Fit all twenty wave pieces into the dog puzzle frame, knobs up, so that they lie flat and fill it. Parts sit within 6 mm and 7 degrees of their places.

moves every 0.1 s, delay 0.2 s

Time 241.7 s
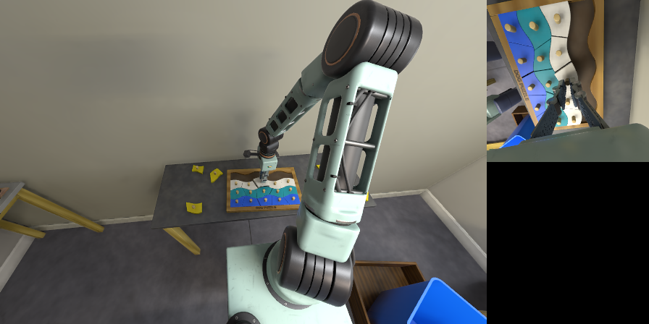C552 R521670357500600500485500599011e542524318

R500505501
R500506499
R500506498
R500505498
R500504499
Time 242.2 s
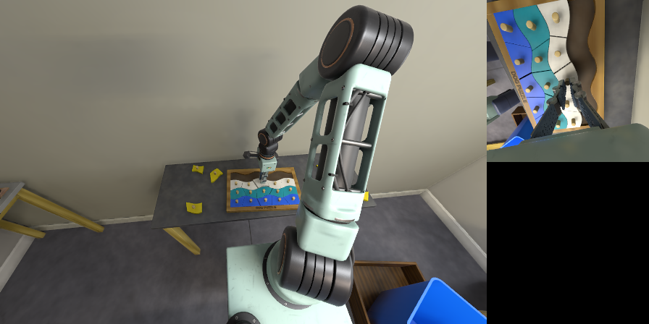C552 R521672357500600500485500599011e541525320

hold
hold
hold
R500501500500500500510
hold
R500500500
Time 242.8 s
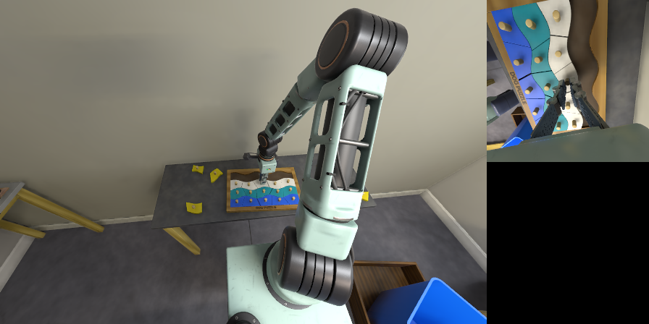C552 R521674357500600500485500599011e541526321

hold
R501496500500500500507
R501489500
R496482498
R488479495
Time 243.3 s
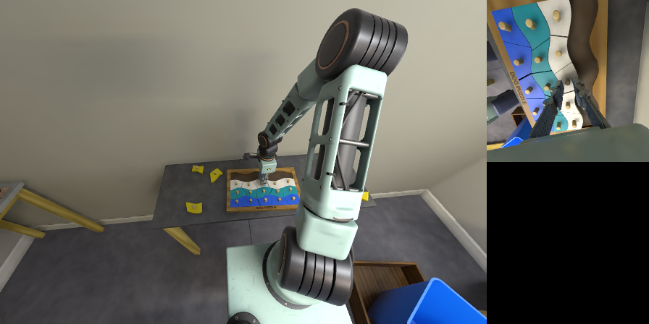C552 R521673357500600500485500599027e541526320

R477481490
R463485486
R454490482
R451494480
R450496480
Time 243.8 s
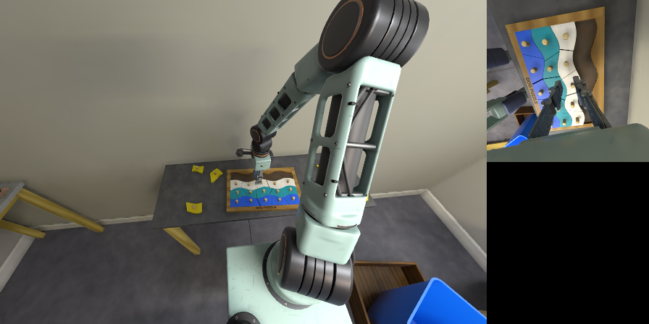C552 R511664353500600500485500599028e536519313

R451498480
R450499480
R450500481500501500500
R449501481
R450501481
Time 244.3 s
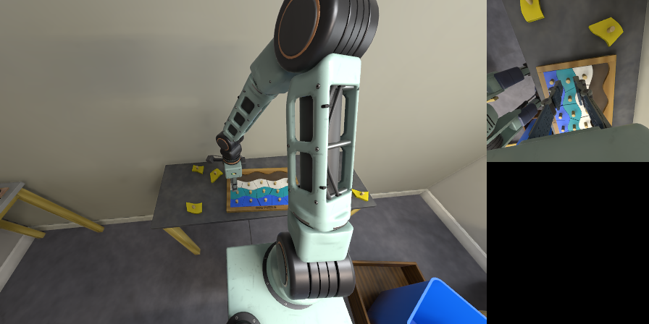C552 R484662342500600500485500599028e520518311

R451503480499500501500
R450504480
R452507482
R457510483
R467513487
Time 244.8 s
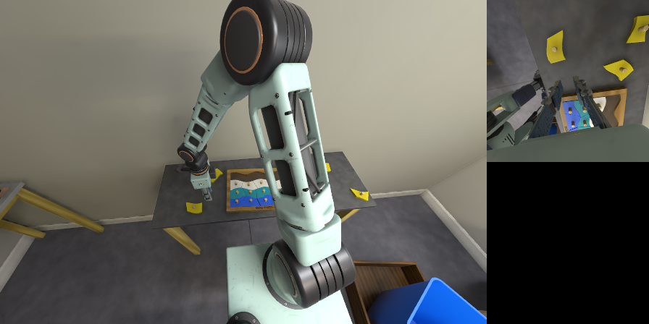C552 R456663332500600500486500599028e502521311

R480513492500501501500
R491511497
R497507499
R499504499
R500501500
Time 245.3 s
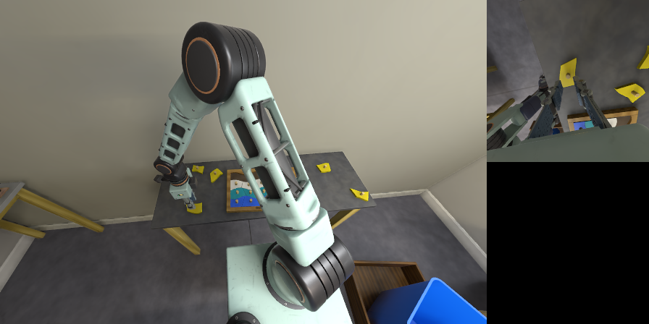C552 R442668326500600500487500599028e490527311

hold
hold
hold
hold
R500504500
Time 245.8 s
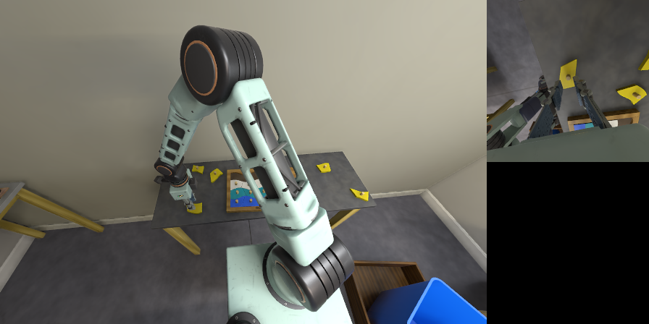C552 R441670326500600500487500599028e489528312

R500509501
R499513502
R499514502500500500493
R500511500
R500507500
R500504500
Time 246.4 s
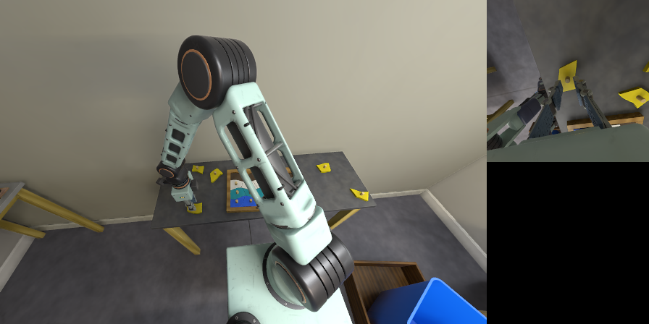C552 R441675327500600500487500599027e487531313

hold
hold
R500499500500500500485
hold
R500500500
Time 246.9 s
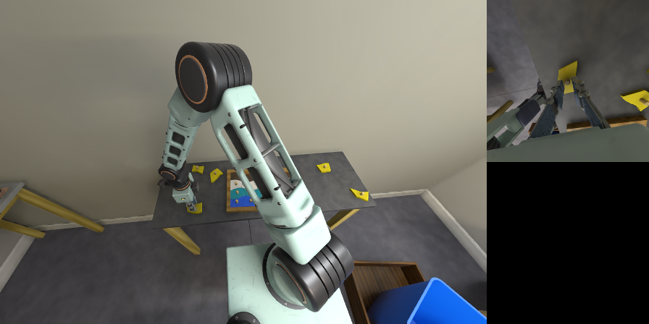C552 R441677327500600500487500599021e486532314

hold
hold
hold
hold
hold
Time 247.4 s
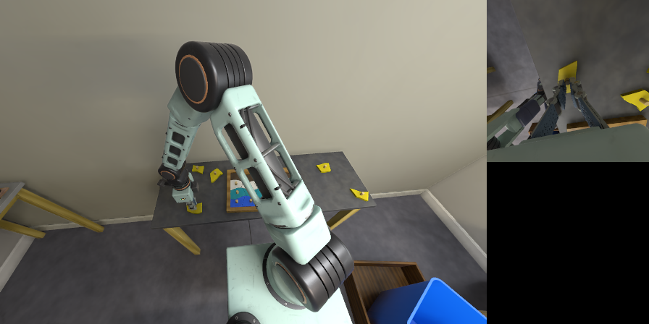C552 R441677327500600500487500599011e486532314

R500492500
R501484501
R504476504
R508472507500502500500
R514476511500509499500
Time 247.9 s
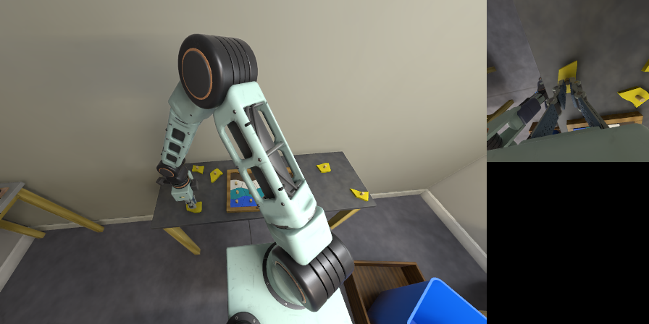C552 R441673327500600500487500599011e488530313

R517483514500517499500
R519488517500529500500
R521491518500539500500
R521494518500546500500
R521496518500550499500
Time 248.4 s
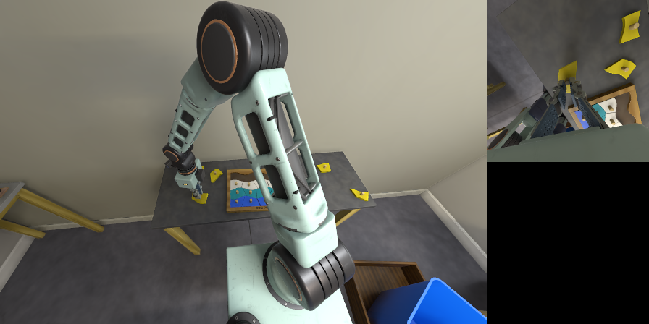C552 R450662334500600500522500598011e497522309

R521497518500551499500
R522498518500552499500
R522499519500552500500e502498499
R522499519501553500500e501499500
R522500519501553499500
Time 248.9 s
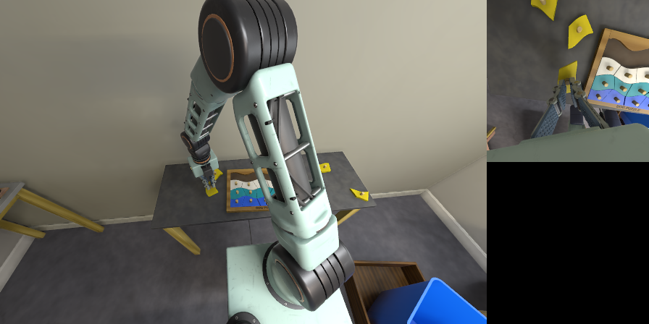C552 R461660344500600500592500540011e498520306

R521500518500552499500
R521501518500552500500
R522502518501552500500
R522502518501552499500
R522503518500552499500
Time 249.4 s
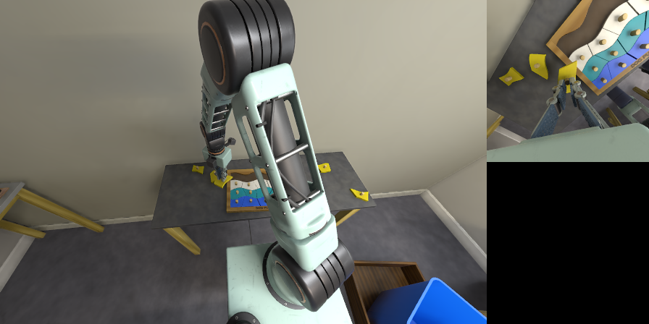C552 R473660354500600500583500445011e497520306

R522504518500546500500
R521506518501538500500
R521510517501527499500
R518513515500517499500
R512515510500509500500
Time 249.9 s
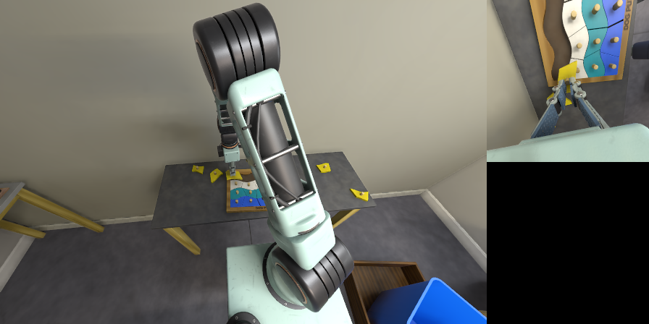C552 R485662363500600500514500401011e494523309

R506515505
R501511502
R500506500
R500502500
hold
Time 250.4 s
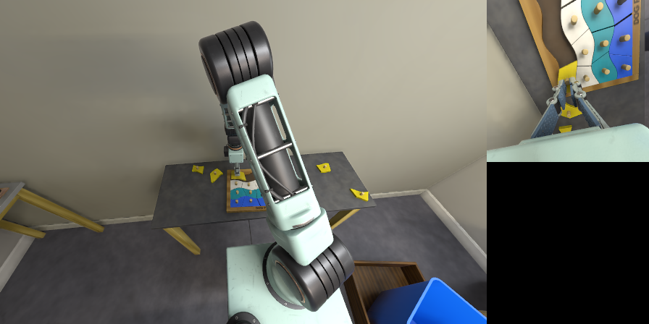C552 R489669367500600500502500400011e494529315

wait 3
R498501500
R497502500
R498504500
R499505500
R499506499
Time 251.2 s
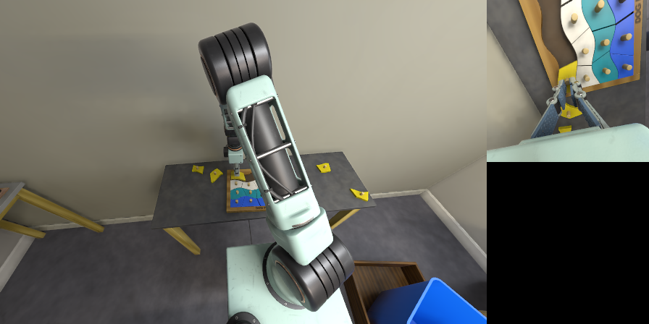C552 R489670367500600500503500400011e494529316

R499506499500499500500
R499505499
R499504500
hold
hold
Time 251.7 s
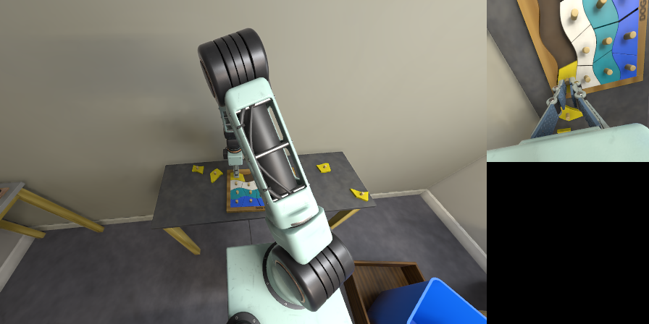C552 R488673367500600500504500400011e493531317

hold
R500502500500500500510
hold
hold
hold
R500495500500500501507
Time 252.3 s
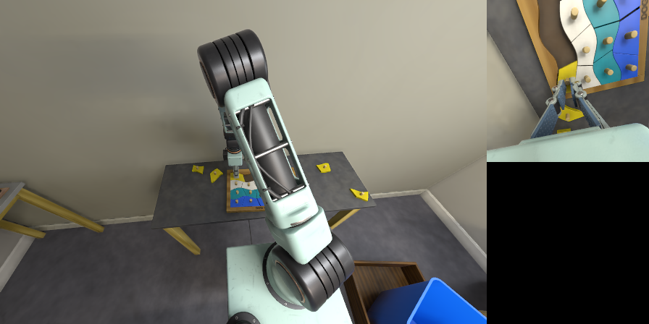C552 R488674367501600500504500400017e493532318

R500488500
R495482501500500500500
R486480503
R472484507
R458491510499499500500
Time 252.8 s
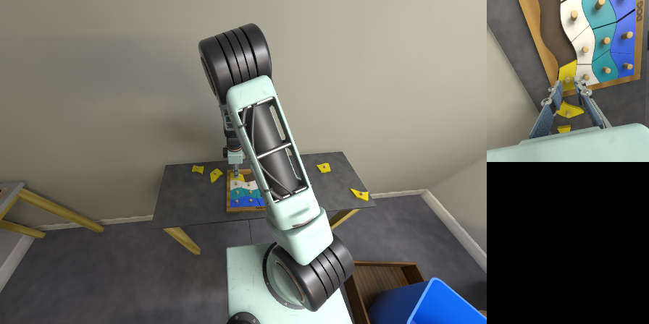C552 R487670367500600500504500400028e493529315

R451498511
R452503510500499500500
R462508508
R476511505
R488510503
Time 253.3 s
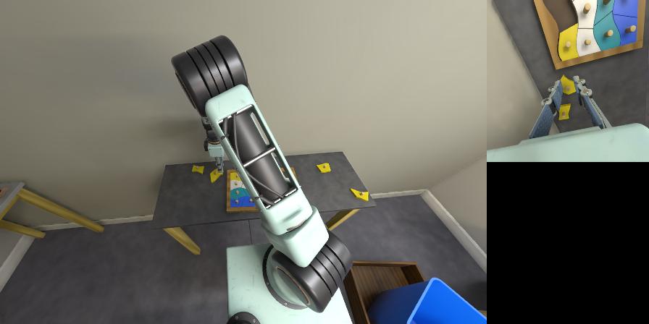C552 R466665372500600499505499400028e483533313

R496507500500499500500
R499503500
R500501500
hold
hold
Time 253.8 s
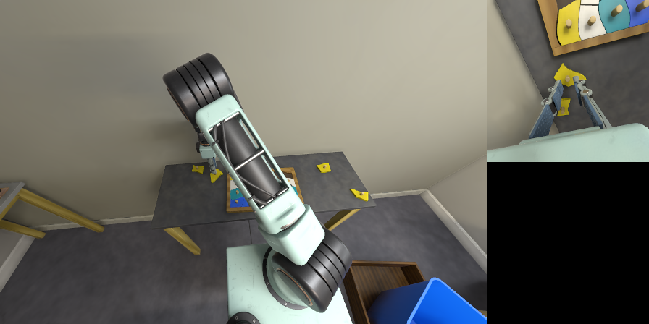C552 R459669373501600499506499400028e479538314

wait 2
R500505500
R499509500
R499513500
R499514500501500501493
R500512500
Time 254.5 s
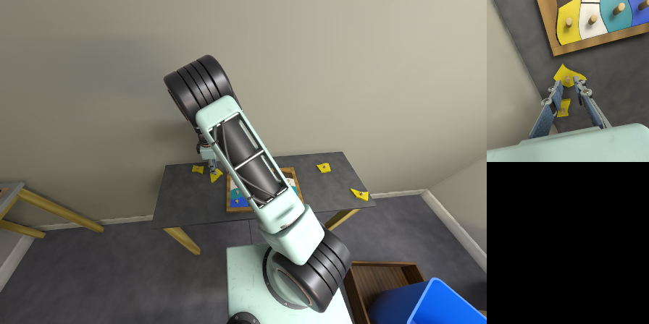C552 R459672373501600499506499400028e478540315

R500508500500500500500
R500504500
hold
R500500500
R500500500500500500486
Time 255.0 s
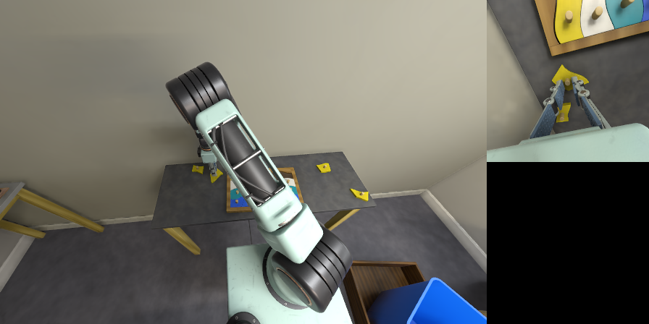C552 R459677373500600500506500400021e478543317

hold
hold
hold
hold
R500500500500500500495
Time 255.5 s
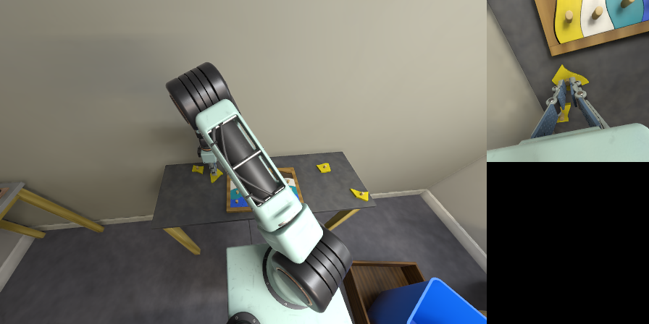C552 R459677373500600500506500400012e478543317

hold
hold
R500492500
R501484500
R505476499500499500500
R510473498500497500500
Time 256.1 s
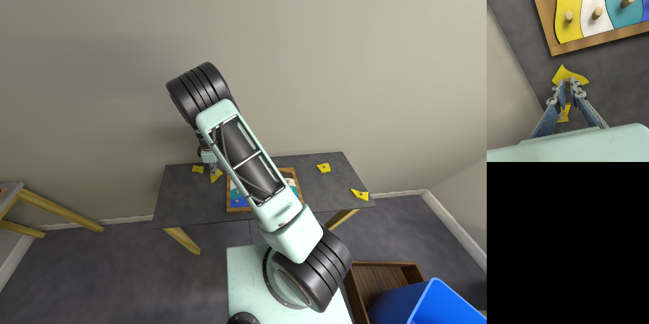C552 R459676373500600500506500400011e478542316

R515476498500489500500
R520482497500478500500
R524487497499466500500
R526490496499456500500
R527494496500450500500
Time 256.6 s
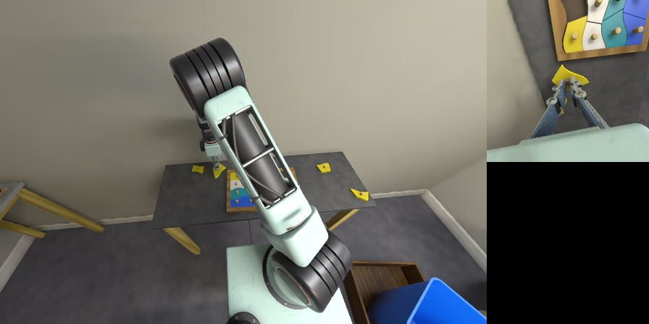C552 R465664372500600500524501403011e485532313

R527496496500448500500
R527498496499447500500
R526499496499448500500
R527499496500448500500
R528500495500447500500
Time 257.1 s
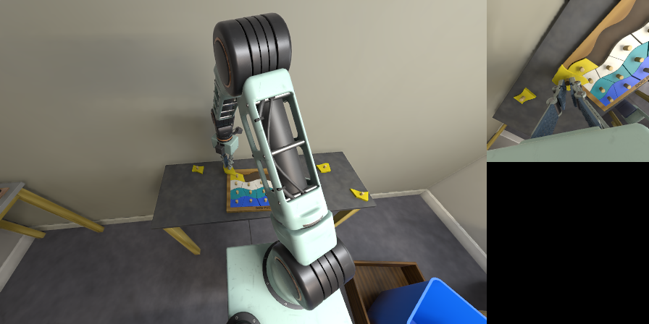C552 R480660370500600500591500459011e501525315

R528501495500447500500
R526502496499449500500
R527503496499451500500
R527506496500457500500
R525510497500469501500
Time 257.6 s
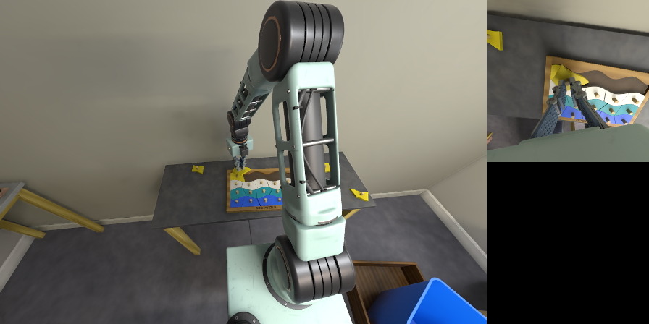C552 R495661368500600500584500554011e518523317

R521514496500481500500
R514516498500491500500
R506515499
R502511500
R500506500
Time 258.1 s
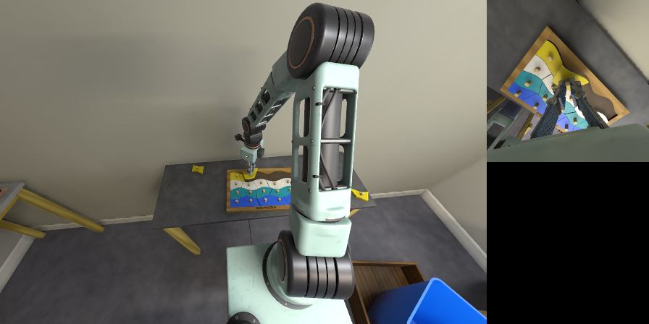C552 R506666366500600500548500588011e528525320

hold
hold
hold
R500500500500499500500
hold
hold
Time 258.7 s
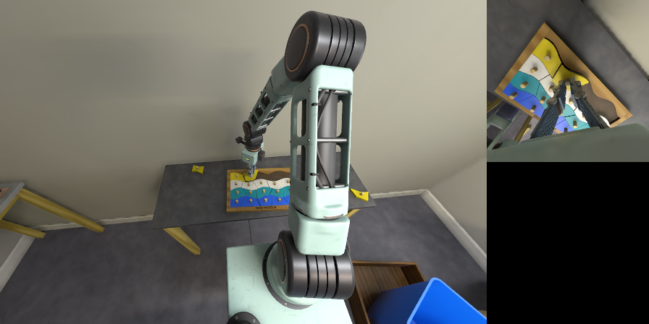C552 R507670366500600500548500588011e528527322

R500501500
R499502501
R499504501
R500505500
R500506500
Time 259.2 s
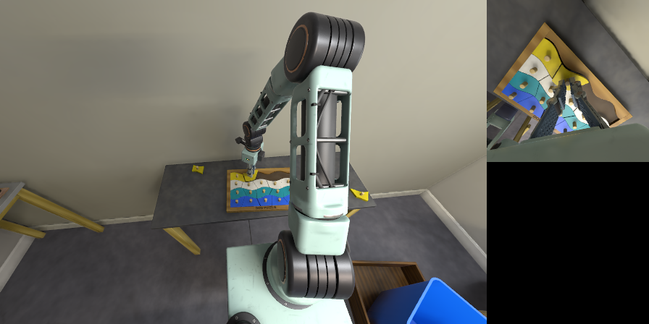C552 R507671366500600500547500588011e528527323

R499506499
R499505500
R499504500
hold
hold
